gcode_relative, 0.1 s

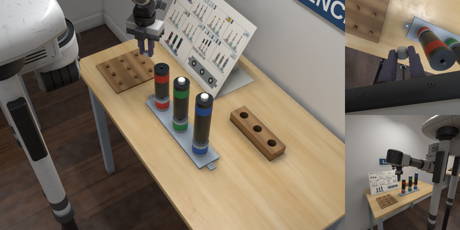R 570 124 211, 0 0 -100, 55 -83 0, 21. Base. Camera 67 -784 1074, 37 55 -75, 83 -55 0

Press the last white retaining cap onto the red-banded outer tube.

G91 G1 X3.5 Y-16.3 Z4.2 A0.0 B-0.2 C-2.3 S0.0
